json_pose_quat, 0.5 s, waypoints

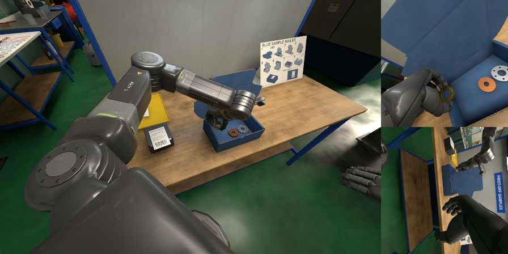R 469 -268 1008, 57 5 -82, -9 100 0, 57, tips 15 11 125, 21 83 126, 4 83 125, -12 83 122, -28 86 109. L 459 210 973, -1 0 -100, -51 -86 0, 39, tips 15 -18 124, 21 -72 126, 4 -72 126, -12 -65 121, -27 -67 109. Base. Head 39 49. Camera 58 48 1431, 50 42 -76, 63 -78 -1
{"right": {"position": [0.469, -0.268, 1.008], "rotation": [0.299, -0.043, 0.953, 0.012], "gripper": 0.057, "thumb": [0.015, 0.011, 0.125], "index": [0.021, 0.083, 0.126], "middle": [0.004, 0.083, 0.125], "ring": [-0.012, 0.083, 0.122], "little": [-0.028, 0.086, 0.109]}, "left": {"position": [0.459, 0.210, 0.973], "rotation": [0.001, -0.965, 0.263, 0.003], "gripper": 0.039, "thumb": [0.015, -0.018, 0.124], "index": [0.021, -0.072, 0.126], "middle": [0.004, -0.072, 0.126], "ring": [-0.012, -0.065, 0.121], "little": [-0.027, -0.067, 0.109]}, "base": [0.000, 0.000, 0.000], "head": [0.681, 0.850]}

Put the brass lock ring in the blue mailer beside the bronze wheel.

{"right": {"rotation": [0.300, -0.043, 0.953, 0.012]}, "left": {"position": [0.501, 0.183, 0.896], "rotation": [0.000, -0.964, 0.265, 0.000], "gripper": 0.024, "thumb": [0.016, -0.034, 0.121], "index": [0.021, -0.061, 0.123], "middle": [0.004, -0.065, 0.124]}, "head": [0.678, 0.851]}
